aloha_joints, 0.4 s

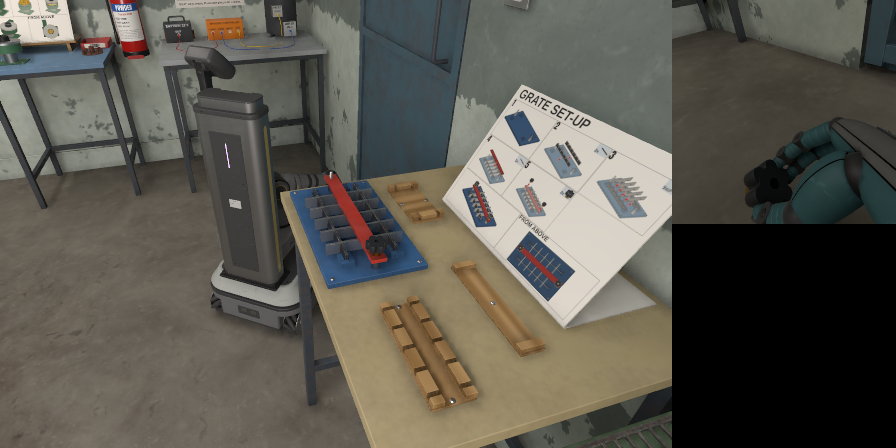R joints 42 95 20 95 -57 -37 47, 445 48 57, 12 76 -64, 94 -29 -17, 27, tips 13 19 104, 21 58 105, 5 59 105. Torso joints 10. Base. Camera -1284 -801 1408, 77 30 -57, 37 -93 -1
[0.731, 1.650, 0.358, 1.659, -0.998, -0.639, 0.824, 0.33, 0.013, 0.019, 0.104, 0.021, 0.058, 0.105, 0.005, 0.059, 0.105, 0.010, 0.000, 0.000, 0.000]

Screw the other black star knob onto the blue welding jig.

[0.736, 1.528, 0.367, 1.781, -0.916, -0.628, 0.774, 0.16, 0.014, 0.031, 0.102, 0.019, 0.049, 0.103, 0.005, 0.052, 0.103, 0.010, 0.000, 0.000, 0.000]
